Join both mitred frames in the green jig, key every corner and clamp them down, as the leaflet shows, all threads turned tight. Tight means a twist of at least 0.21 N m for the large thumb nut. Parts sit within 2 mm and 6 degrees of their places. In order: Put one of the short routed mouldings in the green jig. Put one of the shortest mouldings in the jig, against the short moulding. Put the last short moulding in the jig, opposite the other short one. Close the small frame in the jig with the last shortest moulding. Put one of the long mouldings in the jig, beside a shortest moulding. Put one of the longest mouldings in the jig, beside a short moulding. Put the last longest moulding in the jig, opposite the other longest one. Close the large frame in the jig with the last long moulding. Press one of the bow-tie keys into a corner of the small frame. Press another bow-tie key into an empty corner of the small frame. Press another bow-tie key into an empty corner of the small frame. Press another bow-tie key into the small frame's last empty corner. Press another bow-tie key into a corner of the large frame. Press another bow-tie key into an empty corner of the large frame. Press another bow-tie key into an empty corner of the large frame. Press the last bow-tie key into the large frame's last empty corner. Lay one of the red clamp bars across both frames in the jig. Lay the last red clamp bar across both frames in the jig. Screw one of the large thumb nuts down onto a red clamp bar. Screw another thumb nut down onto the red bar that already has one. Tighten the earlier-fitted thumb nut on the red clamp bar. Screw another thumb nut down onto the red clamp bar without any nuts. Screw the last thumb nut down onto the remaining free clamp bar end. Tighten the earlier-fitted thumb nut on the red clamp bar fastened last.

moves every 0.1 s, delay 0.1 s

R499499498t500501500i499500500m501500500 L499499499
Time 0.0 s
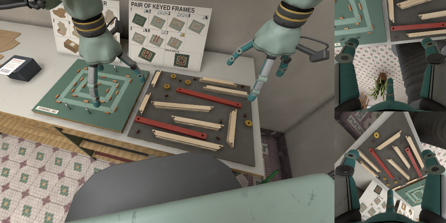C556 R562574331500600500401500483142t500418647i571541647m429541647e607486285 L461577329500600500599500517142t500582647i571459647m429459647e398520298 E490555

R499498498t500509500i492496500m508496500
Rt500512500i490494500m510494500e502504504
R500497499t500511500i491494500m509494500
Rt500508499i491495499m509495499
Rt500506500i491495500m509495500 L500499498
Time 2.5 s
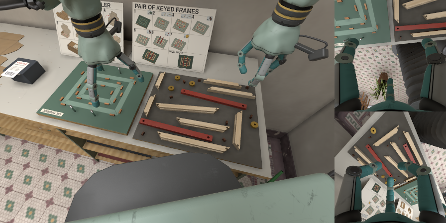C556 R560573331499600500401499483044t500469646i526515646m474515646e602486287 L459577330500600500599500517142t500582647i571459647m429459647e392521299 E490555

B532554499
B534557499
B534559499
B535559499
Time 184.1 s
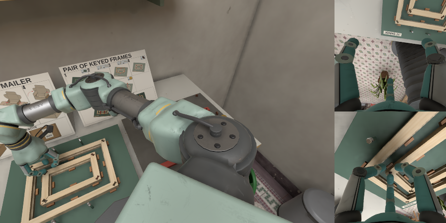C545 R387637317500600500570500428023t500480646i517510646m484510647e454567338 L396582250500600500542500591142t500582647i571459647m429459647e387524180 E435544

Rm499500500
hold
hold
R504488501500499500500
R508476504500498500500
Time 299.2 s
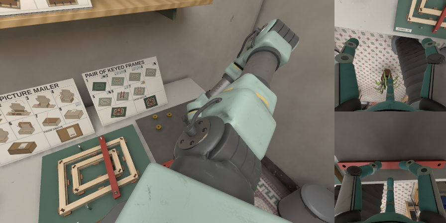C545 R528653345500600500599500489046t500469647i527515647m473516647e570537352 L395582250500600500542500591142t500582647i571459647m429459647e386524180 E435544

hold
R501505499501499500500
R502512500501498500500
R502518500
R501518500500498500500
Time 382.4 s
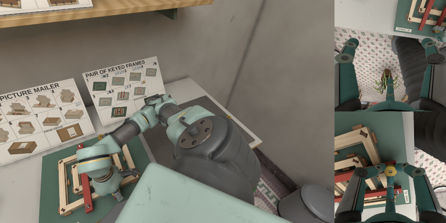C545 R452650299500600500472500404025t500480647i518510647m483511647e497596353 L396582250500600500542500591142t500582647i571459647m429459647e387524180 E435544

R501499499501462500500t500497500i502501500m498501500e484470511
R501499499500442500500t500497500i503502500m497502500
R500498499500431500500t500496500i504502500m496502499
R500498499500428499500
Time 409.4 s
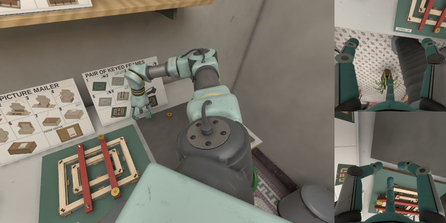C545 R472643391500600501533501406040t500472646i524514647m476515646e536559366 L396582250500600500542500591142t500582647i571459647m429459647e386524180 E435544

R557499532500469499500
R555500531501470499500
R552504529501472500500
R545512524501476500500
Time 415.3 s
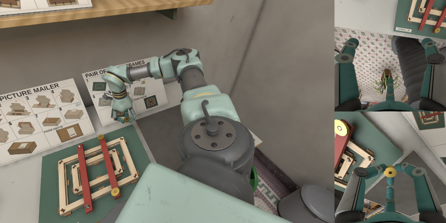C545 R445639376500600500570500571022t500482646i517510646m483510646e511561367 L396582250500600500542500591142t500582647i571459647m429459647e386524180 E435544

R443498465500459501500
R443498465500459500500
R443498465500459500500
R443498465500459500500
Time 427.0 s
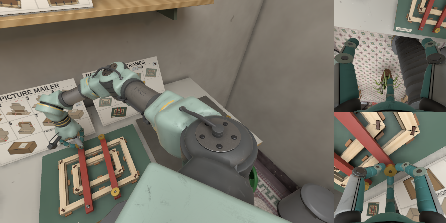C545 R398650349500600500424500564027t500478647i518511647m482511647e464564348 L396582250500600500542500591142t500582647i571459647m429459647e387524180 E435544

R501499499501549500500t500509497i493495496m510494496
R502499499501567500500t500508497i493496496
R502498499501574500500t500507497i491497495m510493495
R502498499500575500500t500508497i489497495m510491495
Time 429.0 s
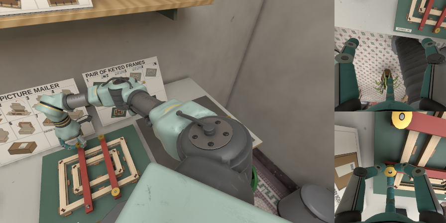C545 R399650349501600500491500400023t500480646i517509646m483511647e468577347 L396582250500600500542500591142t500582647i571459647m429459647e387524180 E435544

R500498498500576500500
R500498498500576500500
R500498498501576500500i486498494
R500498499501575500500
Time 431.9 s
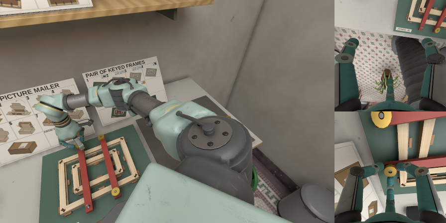C545 R398650349500600500504500400034t500475646i521513647m478513646e468575348 L396582250500600500542500591142t500582647i571459647m429459647e387524180 E435544

R501498499500429500500
R501498499500429499500
R501498499500429500500
R501498498500429500500
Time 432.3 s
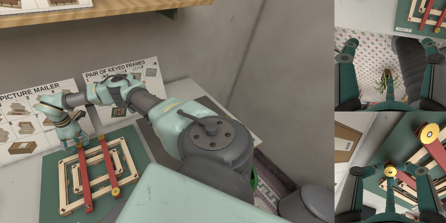C545 R398650349500600500577500436035t500475646i522513646m478513646e467572348 L396582250500600500542500591142t500582647i571459647m429459647e387524180 E435544

R501498498499429500500
R501498499500428500500
R501498499500428500500
R501498499500428500500
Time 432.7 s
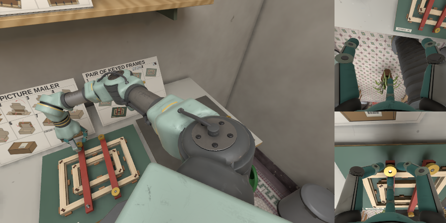C545 R398650349500600500599500514035t500475646i522513646m478513646e466569349 L396582250500600500542500591142t500582647i571459647m429459647e387524180 E435544

R502498498500429500500
R501498498500429500500
R501498499500429500500
R501498499500429499500
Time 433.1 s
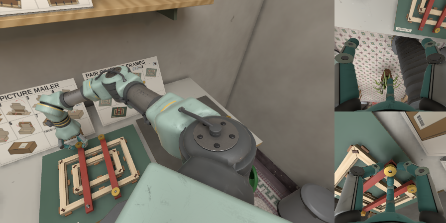C545 R398650349500600500555500583035t500475646i522513646m478513646e465566349 L396582250500600500542500591142t500582647i571459647m429459647e387524180 E435544

R501498499500429500500
R501498499500428500500
R502499499499428500500
R502499499500428499500
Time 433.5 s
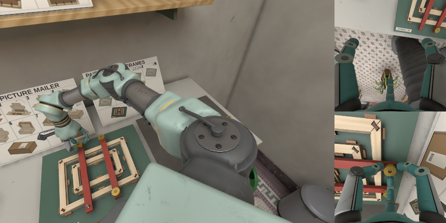C545 R398650349500600500475500597035t500475646i522513646m478513646e465564348 L396582250500600500542500591142t500582647i571459647m429459647e387524180 E435544

R501498498500433500500
R501498498500452500500
hold
R502499499500491500500
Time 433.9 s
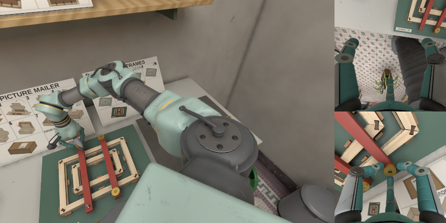C545 R398650349500600500418500558035t500475646i522513646m478513646e464563348 L396582250500600500542500591142t500582647i571459647m429459647e387524180 E435544

R501498499500498500500
hold
hold
R501498499500501500500t500504500i496497500m504497500
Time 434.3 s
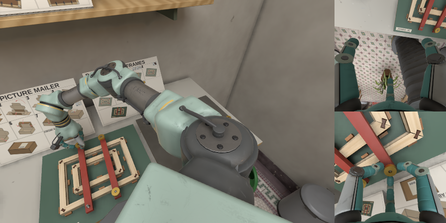C545 R398650349500600500416500554035t500475646i522513646m478513646e464563348 L396582250500600500542500591142t500582647i571459647m429459647e387524180 E435544

R501498500500502500500
Rt500504500
R501499499500502500500t500504500i496498500m504498500
R501499499500502500500t500499500i496498500m504498500
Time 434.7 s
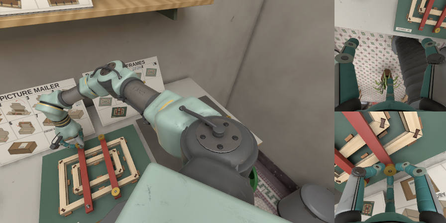C545 R398650349500600500417500556026t500479647i519511647m482511647e464563348 L396582250500600500542500591142t500582647i571459647m429459647e387524180 E435544

R501499499500506500500t500501499i498499499m502499499e499507497
R502499499501525500500t500506497i493496496m507496496
R502499499501546500500t500511496i489494494m511493494
R501498498501563500500t500511496i487493493m513491493
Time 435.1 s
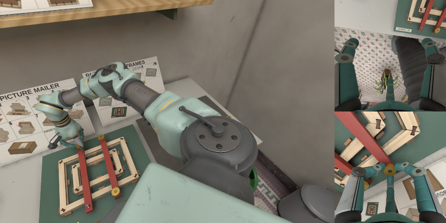C545 R398650349501600500433500574024t500479646i518509646m484510646e464564348 L396582250500600500542500591142t500582647i571459647m429459647e387524180 E435544

R501498498500569500500m512491494
R501498499500571501500
R501498499500571501500
R501498499501571500500
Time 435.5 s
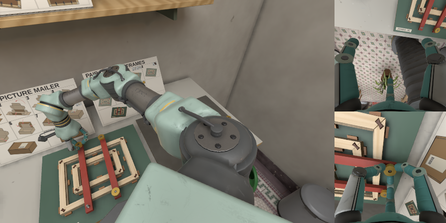C545 R398650349500600500508500600023t500480646i517510646m484510646e465566349 L396582250500600500542500591142t500582647i571459647m429459647e387524180 E435544

R501498499501571500500
R500498499501572500500
R500498499501572500500
R500498499501572500500
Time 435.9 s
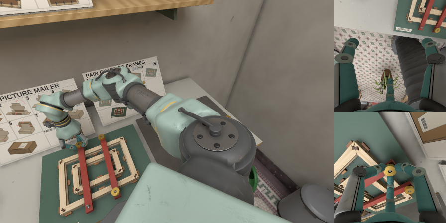C545 R398650349501600500580499561023t500480646i517510646m483510646e465568348 L396582250500600500542500591142t500582647i571459647m429459647e387524180 E435544

R500498499501571501500
R501498499501571501500
R501498500501571501500
R501498500501571500500
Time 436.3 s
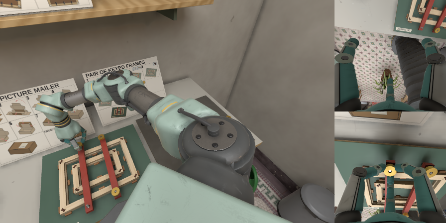C545 R398650349500600500598500482023t500480646i516510646m483510646e466570349 L396582250500600500542500591142t500582647i571459647m429459647e387524180 E435544

R501498500500571500500i489492494m512490493
R501498500500572500500
R501498500501572500500e499513495
R501498500501572500500
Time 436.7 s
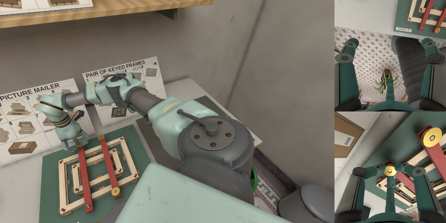C545 R398650349500600500552500415023t500480646i517510646m483510646e467573348 L396582250500600500542500591142t500582647i571459647m429459647e387524180 E435544

R501498500501571500500
R502498500500571500500
R502498500500571500500
R502498500500572500500
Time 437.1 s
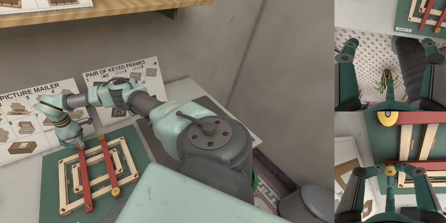C545 R398650349500600500472500404023t500480646i517510646m483510646e468577348 L396582250500600500542500591142t500582647i571459647m429459647e387523180 E435544

R502498500501572500500
R502498499501571500500
R502498499501571500500
R502498499500571500500
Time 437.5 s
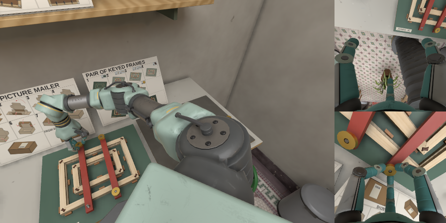C545 R398650349500600501410500457023t500480646i517510646m483510646e469580347 L396582250500600500542500591142t500582647i571459647m429459647e387523180 E435544

R502498499500568500500
R502498499500548500500
R502498499500526500500
hold
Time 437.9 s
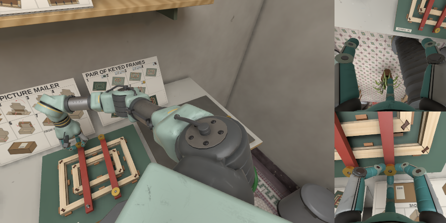C545 R398650349501600500402500517023t500480646i517510646m483510646e469583345 L396582250500600500542500591142t500582647i571459647m429459647e387523180 E435544

hold
hold
R502498498500498500500t500507497i491494496m508492495
R502498498500494500500t500503499i497498499m503497499
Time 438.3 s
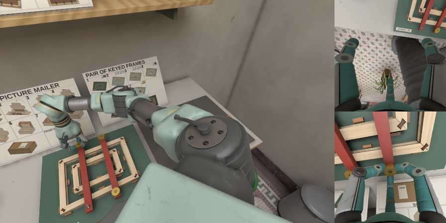C545 R398650349501600500402500519023t500480646i517510646m483510646e469583345 L396582250500600500542500591142t500582647i571459647m429459647e387523180 E435544

R502498499500474500500t500499500i501500500m499500500
R501498499500453500500t500498500i502501500m498501500
R501498499500436500500t500496500i503501500m498502500
R501498499500431500500m498502500
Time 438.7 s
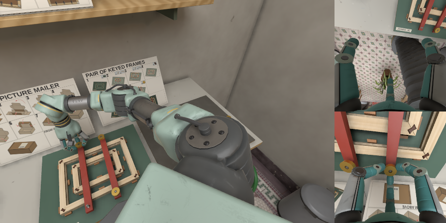C545 R398650349501600500403501476029t500478646i520512647m481511646e469581346 L396581250500600500542500591142t500582647i571459647m429459647e387523180 E435544

R501498499500429500500
R501499499499429500500i502500500m498501500
R501498499499428500500t500499500
R501498499500429500500i501501500
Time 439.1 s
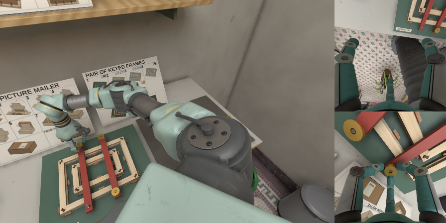C545 R398650349500600500453500412033t500475646i521512647m479513647e468577347 L396582250500600500542500591142t500582647i571459647m429459647e387523180 E435544

R501498499500428500500m499500500
R501498498500429500500
R501498499500429500500
R501498498500429500500
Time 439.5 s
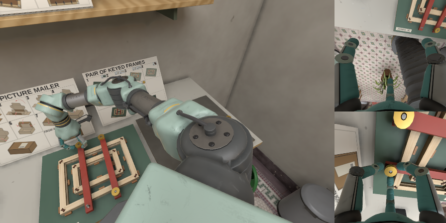C545 R398650349500600500534500406034t500475646i522513647m478513647e467574348 L396582250500600500542500591142t500582647i571459647m429459647e387523180 E435544

R501498499500428500500
R502498499500428500500
R501498499500428500500
R501498499500429500500
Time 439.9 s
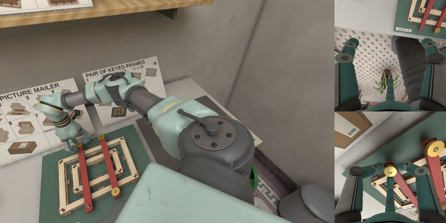C545 R398650349500600500593500463034t500475646i522513647m478513647e467570348 L396582250500600500542500591142t500582647i571459647m429459647e387523180 E435544

R501499499500429500500
R501498498499429500500
R501498498500429500500
R502498499500429500500
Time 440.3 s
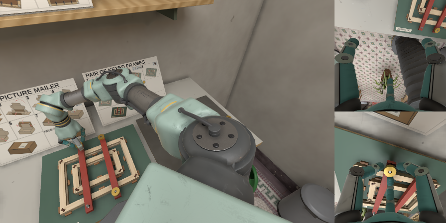C545 R398650349500600500590500544034t500475646i522513647m478513647e466568349 L396582250500600500542500591142t500582647i571459647m429459647e387523180 E435544

R501498499500428500500
R501498499500428500500
R501499498500428500500
R502498499500429500500e496500497
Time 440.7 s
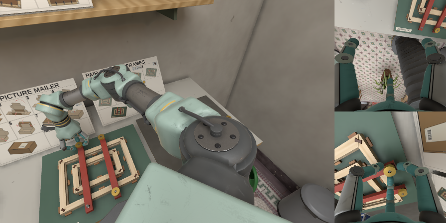C545 R398650349500600500527500596034t500475646i522513647m478513647e465565349 L396582250500600500542500591142t500582647i571459647m429459647e387523180 E435544

R501498499500429500500
R502498499500429499500
R501499499500429499500
R501498498500432500500
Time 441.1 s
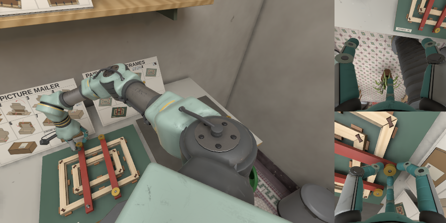C545 R398650349500600500446500584034t500475646i522513647m478513647e464565348 L396582250500600500542500591142t500582647i571459647m429459647e387524180 E435544

R501498499500452500500
R501498499500474500500
hold
hold
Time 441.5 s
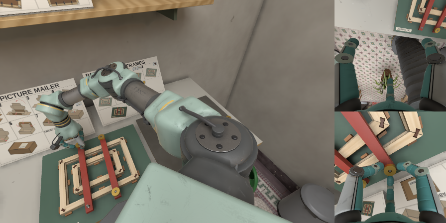C545 R398650349500600500416500554034t500475646i522513647m478513647e464564348 L396582250500600500542500591142t500582647i571459647m429459647e387524180 E435544

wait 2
R502498498500501500500t500504500i496497500m504497500
hold
R501498499500502500500t500504500i496497500m505497500
R501498499500502500500t500504500i498499500m505498500
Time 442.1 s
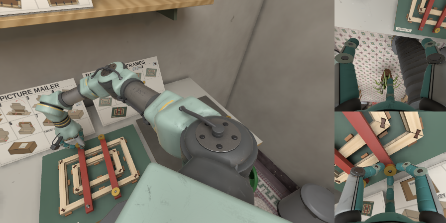C545 R398650349501600500416500555028t500478646i519511647m481510647e464564348 L396582250500600500542500591142t500582647i571459647m429459647e387524180 E435544

R501499499500503500500t500499500i500500499m505498500
R501499499500506500500t500502499i496498498m503498498
R501499499500525500500t500506497i491495496m508495495
R501499499500546500500t500509496i488494495m509494494
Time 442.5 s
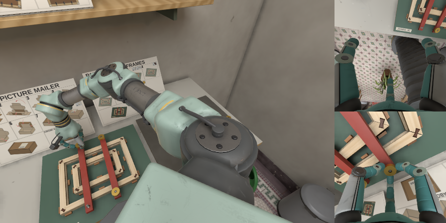C545 R398650349501600500419500559026t500478647i519510646m483510647e464564348 L396582250500600500542500591142t500582647i571459647m429459647e387524180 E435544

R501498499501563500500t500508497
R502498499501569500500m508494496
R502498499501571501500t500509497i489495495m510494495
R501498499501571501500t500510496i487494494m512493494
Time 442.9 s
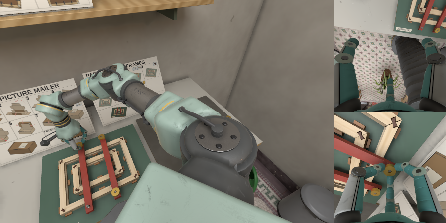C545 R398650349501600500477500597024t500479646i518509646m484509646e464565348 L396582250500600500542500591142t500582647i571459647m429459647e387524180 E435544

R501498499501571501500t500511496i486494494m513492494
R501498499500571500500
R501498499500571500500m513491493
R501498499500572500500
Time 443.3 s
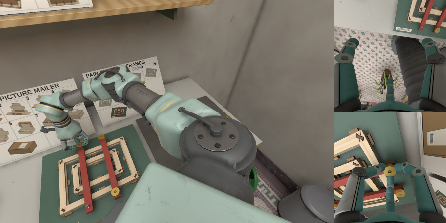C545 R398650349500600500557500583023t500480646i517510646m483509647e465567348 L396582250500600500542500591142t500582647i571459647m429459647e387524180 E435544

R501498499501572500500
R501498499501572500500
R501498499501571500500e499512496
R501498499501571500500
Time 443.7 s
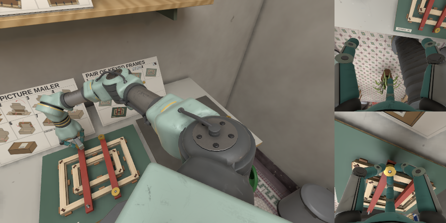C545 R398650349501600500599499513023t500480646i517510646m483509647e466570348 L396582250500600500542500591142t500582647i571459647m429459647e387524180 E435544

R501498499501571500500
R501498500501571500500
R501498500501571501500
R501498500501572501500
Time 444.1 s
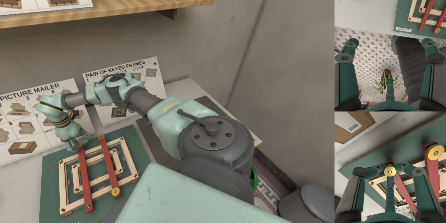C545 R398650349501600500576499435023t500480646i517510646m483510647e467573348 L396582250500600500542500591142t500582647i571459647m429459647e387524180 E435544

R501498500500572501500
R501498500500572500500
R501498500500571500500
R501498500501571500500
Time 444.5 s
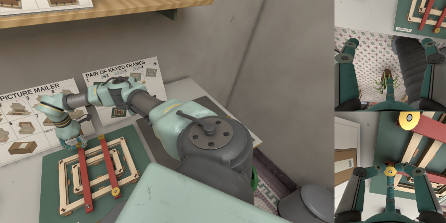C545 R398650349500600500502500400023t500481646i517510647m483510647e468576348 L396582250500600500542500591142t500582647i571459647m429459647e387524180 E435544

R501498500501571500500
R501499500501571500500
R501498500500571500500
R501498500500571500500
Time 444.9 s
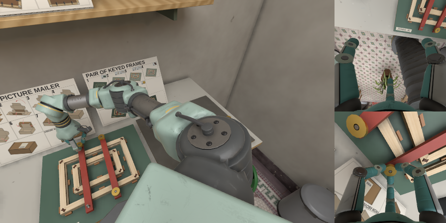C545 R398650349500600500428500431023t500480646i518510647m484510646e468579347 L396582250500600500542500591142t500582647i571459647m429459647e387524180 E435544

R501498500500572500500
R501498500501568500500
R501498500501548500500
R501498500501526500500
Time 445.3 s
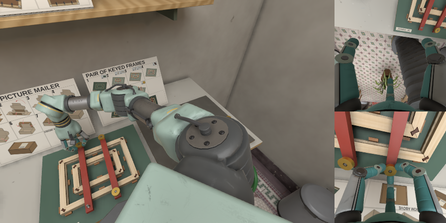C545 R398650349501600500400501506023t500480646i518510647m484510646e469583345 L396582250500600500542500591142t500582647i571459647m429459647e387524180 E435544

hold
hold
hold
Ri485494493m512490493
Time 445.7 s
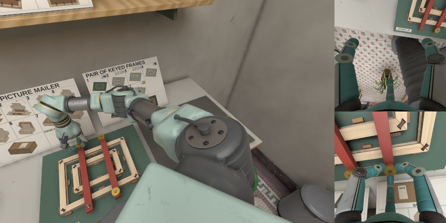C545 R398650350501600500402501520023t500480646i518510647m484510646e468583345 L396582250500600500542500591142t500582647i571459647m429459647e387524180 E435544

hold
Rt500505498i492497497m506495497
Rt500501500i500499500m501500500
Rt500499500i501501500m499501500
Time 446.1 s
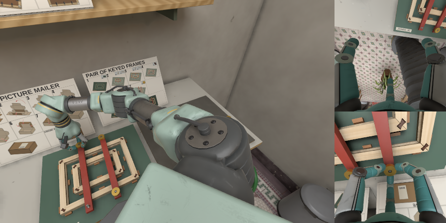C545 R398650350501600500402501520024t500479647i518510647m484510646e468583345 L396582250500600500542500591142t500582647i571459647m429459647e387524180 E435544

Rt500498500i502501500m498502500
R502499499t500497499i503502499m497502499
Rt500494500i505504500m493503500
Rt500495500i504504500m494503500
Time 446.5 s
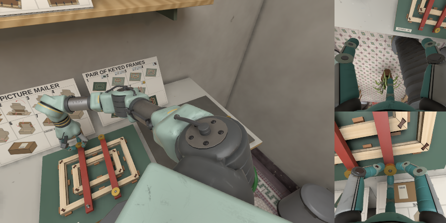C545 R398650350501600500402501520031t500476646i522511647m482512646e469583345 L396582250500600500542500591142t500582647i571459647m429459647e387524180 E435544

Ri502502500
Rm498501500
hold
R504492499500499500500
R509480501500497500500
